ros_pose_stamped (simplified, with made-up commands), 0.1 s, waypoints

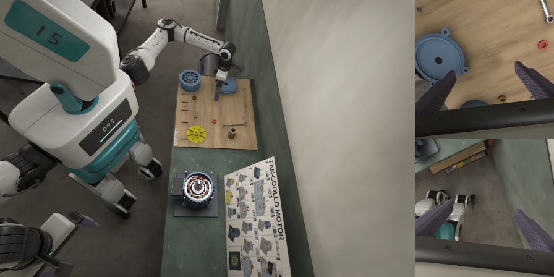R 309 -315 357, 0 0 -100, 0 -100 0, 128. L 278 582 96, 0 -1 -100, 27 -96 1, 123. Base. Camera 556 -174 1019, -17 44 -88, 85 51 9
right_pose: {position: {x: 0.3086, y: -0.3149, z: 0.3572}, orientation: {x: -1.000, y: 0.001, z: -0.001, w: 0.000}}
right_gripper: {position: 0.1280}
left_pose: {position: {x: 0.2779, y: 0.5823, z: 0.0961}, orientation: {x: 0.990, y: 0.138, z: -0.001, w: 0.004}}
left_gripper: {position: 0.1228}
base: {forward: 0.0000, left: 0.0000, turn_left: 0.000}

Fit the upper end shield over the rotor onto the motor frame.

right_pose: {position: {x: 0.3087, y: -0.3150, z: 0.3571}, orientation: {x: -1.000, y: 0.001, z: 0.000, w: 0.000}}
left_pose: {position: {x: 0.2735, y: 0.6339, z: 0.0841}, orientation: {x: 0.981, y: 0.194, z: 0.001, w: -0.001}}
